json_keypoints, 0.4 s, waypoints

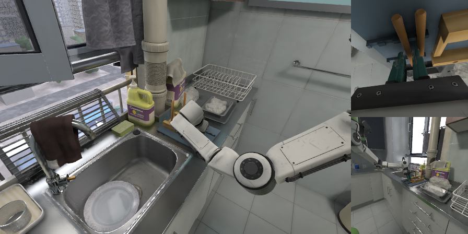R 832 -126 212, -5 -57 -82, 100 -9 0, 18. Base. Camera 617 566 780, 39 -73 -57, -86 -50 6
{"arm": {"points": [838.2, -56.9, 310.4, 813.2, -124.1, 212.3, 850.6, -127.3, 212.1]}, "base": [0.0, 0.0, 0.000]}

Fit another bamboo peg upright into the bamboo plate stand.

{"arm": {"points": [838.1, -56.9, 299.6, 813.3, -123.9, 201.3, 850.7, -127.1, 201.2]}, "base": [-0.3, 0.1, 0.000]}
